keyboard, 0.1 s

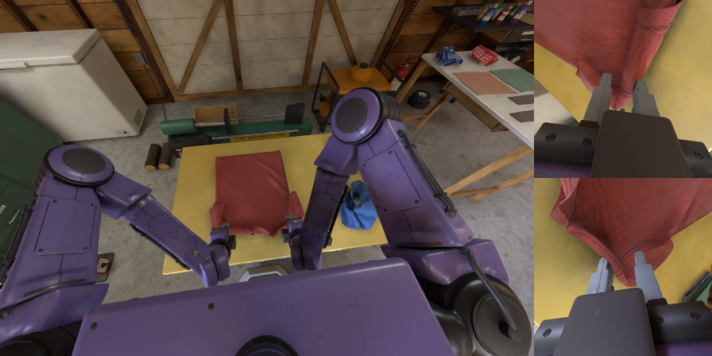R 86 648 210, -7 77 64, -10 -64 76, 30. L -151 649 181, -9 77 64, 10 64 -76, 30. Base. Head -8 58. Camera 687, 0 85 53, 100 0 0

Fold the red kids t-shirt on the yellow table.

R> r1 w1 k3 z3 L> r2 w1 k3 z3
